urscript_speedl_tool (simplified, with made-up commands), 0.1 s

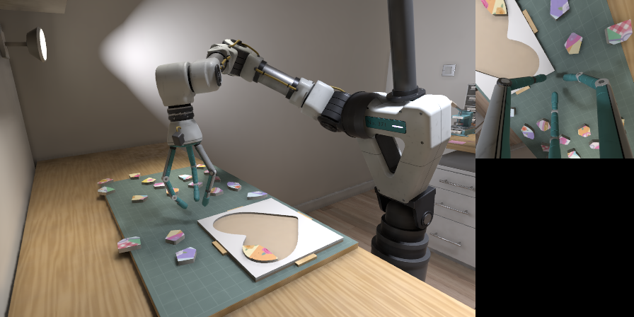R -115 301 660, 9 99 -6, -88 11 47, 42, tips 0 -27 200, 24 14 199, -24 14 200. Base. Camera 1169, -1 28 96, 100 3 0

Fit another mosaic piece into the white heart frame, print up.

speedl(in_tool([-0.113, 0.239, -0.021, -0.06, -0.01, -0.23]), a=5)
rq_move(194)
set_thumb([0.000, 0.000, 0.000])
set_index([0.000, 0.000, 0.000])
set_middle([0.000, 0.000, 0.000])
set_base([0.000, 0.000, 0.00])
